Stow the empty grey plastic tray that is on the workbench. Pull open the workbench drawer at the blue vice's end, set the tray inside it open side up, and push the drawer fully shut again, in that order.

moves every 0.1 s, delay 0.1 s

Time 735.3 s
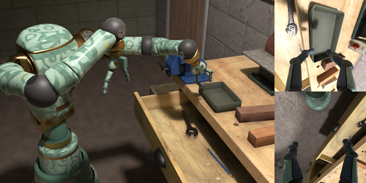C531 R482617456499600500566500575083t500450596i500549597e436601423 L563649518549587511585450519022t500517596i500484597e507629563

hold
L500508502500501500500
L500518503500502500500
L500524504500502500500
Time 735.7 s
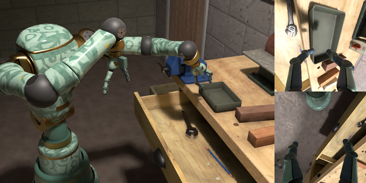C531 R482617456499600500566500575083t500450596i500549597e436601423 L563652519549587511585450518022t500517596i500484597e506629564

L500526504500502499500
L499523503
L498517501t500495500i500505500
L498513500
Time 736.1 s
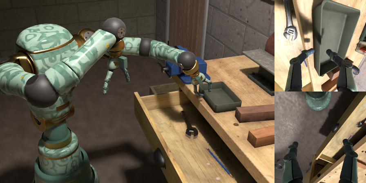C531 R482617456499600500566500575083t500450596i500549597e436601423 L564662520550586510585449516022t500517596i500484597e504631566

L499511500t500495500i500506500
L499506500t500495500i500506500
Lt500495500i500506500
Lt500495500i500506500
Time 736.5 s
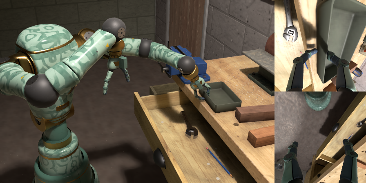C531 R482617456499600500566500575083t500450596i500549597e436601423 L564667520550586510585449516009t500510596i500490597e504632566

Lt500495500i500506500
Lt500499500i500502499
Lt500489494i500518490
Lt500479486i500530476
Lt500474479i500534465
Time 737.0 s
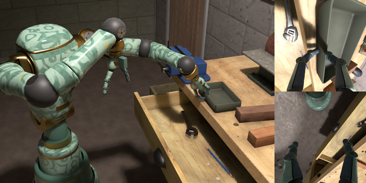C531 R482617456499600500566500575083t500450596i500549597e436601423 L564666520549586510585450516002t500507596i500494597e504632566

Lt500476481i500532468
Li500532468
L498497500
L498489500t500477483
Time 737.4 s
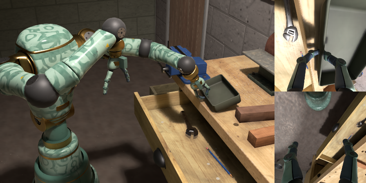C531 R482617456499600500566500575083t500450596i500549597e436601423 L564667520549586510585450516000t500504595i500496596e504632566

L499480500
L499472500500500500500
L498469500
L498473500
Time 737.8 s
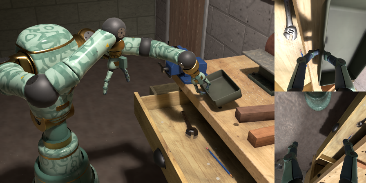C531 R482617456499600500566500575083t500450596i500549597e436601423 L564659520549586510585450516000t500504595i500496596e505630566

L498480500
L498489500
hold
hold
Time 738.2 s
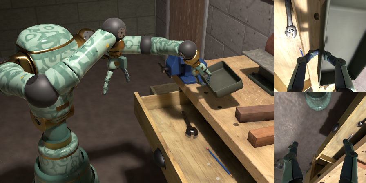C531 R482617456499600500566500575083t500450596i500549597e436601423 L564651520549587510585450516000t500504595i500496596e506628565

hold
L492499491499500502500
L485499480498499504500
L478499469498498506500
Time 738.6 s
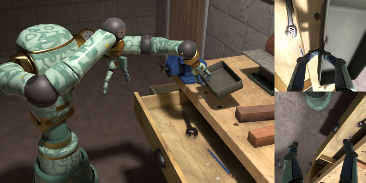C531 R482617456499600500566500575083t500450596i500549597e436601423 L562651518548587509586451517000t500504595i500496596e506629565

L473499462497498508500
L470499458497498510500
L469500458497497510500e509502468
L469500458497497510500e509492471
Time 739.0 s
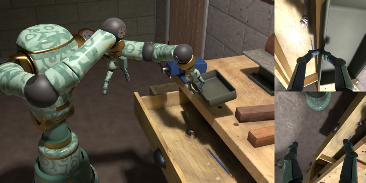C531 R482617456499600500566500575083t500450596i500549597e436601423 L552651503537593507590463521000t500504595i500496596e509633553

L470501458497497510500e508489471
L472508460496497510500e506492471
L475518464496498509500e503497476
L485532477498499505500e500506485
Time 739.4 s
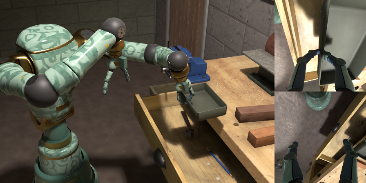C531 R482617456500600500566500575083t500450596i500549597e436601423 L539653485522598504594478526000t500504595i500496596e512629542

L495544490
L501550498
L502551500500500500500
L501550501
